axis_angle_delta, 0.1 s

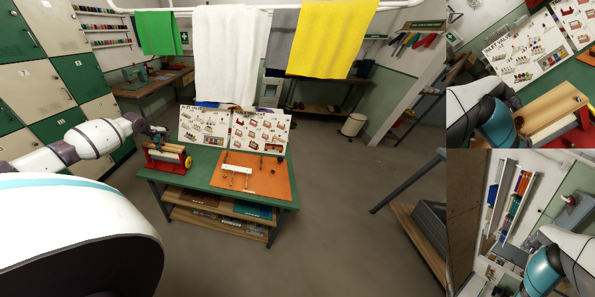R 397 -561 411, 91 39 15, 39 -92 3, 119, tips 21 -14 152, 30 130 154, 6 130 155. L 495 807 174, 0 -1 -100, -92 -40 0, 53, tips 21 -22 153, 30 -94 155, 6 -95 154. Base. Head 37 39. Camera 134 53 749, 62 47 -63, 61 -79 0

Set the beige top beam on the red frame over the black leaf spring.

right position: 0.0 0.0 0.0; thumb: 0.0 0.0 0.0
left position: -0.1 -0.1 -0.3; rotation: 0.83 -0.21 0.52 0.2; gripper: 3.7; thumb: 0.1 -2.0 -0.3; index: 0.0 1.2 -0.2; middle: 0.0 0.7 -0.2
base: 0.0 0.0 0.0
head: -0.1 0.0
